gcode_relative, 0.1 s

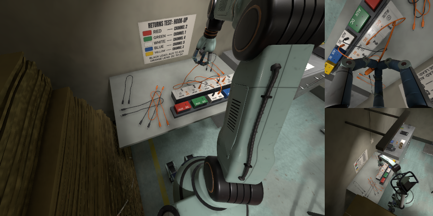R 505 -195 1103, 0 2 -100, 97 24 1, 0, tips 0 -11 133, 3 2 133, -7 3 132. Base. Camera 39 188 1503, 51 -17 -85, -31 -95 0

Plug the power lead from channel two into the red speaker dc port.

G91 G1 X-5.7 Y6.2 Z-0.1 A2.9 B-0.5 C-0.5 S0.0
